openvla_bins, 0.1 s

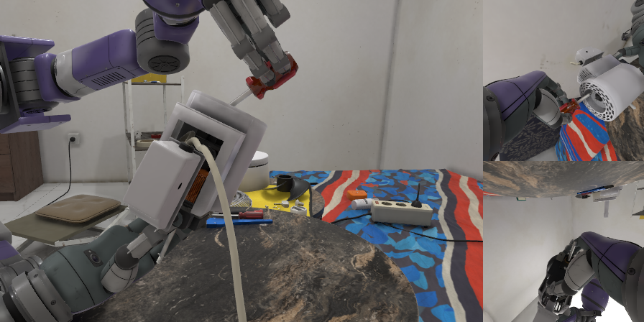R -62 53 364, 73 -67 -13, 22 4 97, 75, tips 23 4 124, 21 95 125, 5 94 125, -12 93 122. L 28 -95 342, 57 74 35, -1 -41 91, 19, tips 16 -29 124, 23 -64 125, 6 -63 124, -10 -43 55. Camera 375, 2 -97 -23

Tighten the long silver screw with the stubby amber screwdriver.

128 128 128 128 128 128 161 128 128 128 128 128 128 128 128 128 128 128 128 128 128 128 128 128 128 11 128 128 128 128 128 128 128 128 128 128 128 128
